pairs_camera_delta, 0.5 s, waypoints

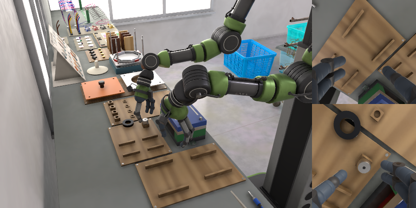R -50 48 1218, 5 83 55, 50 -50 71, 56, tips 0 -37 146, 12 36 147, -12 36 147. L 60 110 910, 3 85 52, -82 -28 50, 61, tips 0 40 146, 12 -39 147, -12 -39 146. Base. Camera 737, -3 -85 -52

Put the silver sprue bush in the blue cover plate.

R: position x=+0 y=+12 z=+9 rotation rx=-0.1 ry=+0.0 rz=+0.0 grip=-23 thumb thumb_x=+0 thumb_y=+13 thumb_z=-1 index index_x=+0 index_y=-12 index_z=-1 middle middle_x=+0 middle_y=-12 middle_z=-1 | L: position x=+0 y=+0 z=+0 grip=+1 thumb thumb_x=+0 thumb_y=+1 thumb_z=+0 index index_x=+0 index_y=+0 index_z=+0 middle middle_x=+0 middle_y=+1 middle_z=+0 | base forward=+0 left=+0 turn_left=+0.0
